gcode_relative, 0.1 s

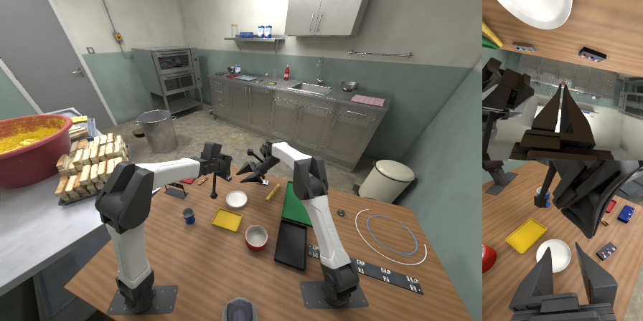R 472 -11 978, -22 79 -57, 90 38 18, 45. L 511 47 963, 68 -45 -58, 51 86 -6, 6. Camera -74 -2 1508, 79 -2 -62, -2 -100 0

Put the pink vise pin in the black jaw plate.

T1 G91 G1 X0.0 Y0.0 Z0.0 A0.0 B0.0 C0.0 S44.5
T2 G91 G1 X16.1 Y5.5 Z-7.4 A1.3 B2.2 C1.5 S0.9
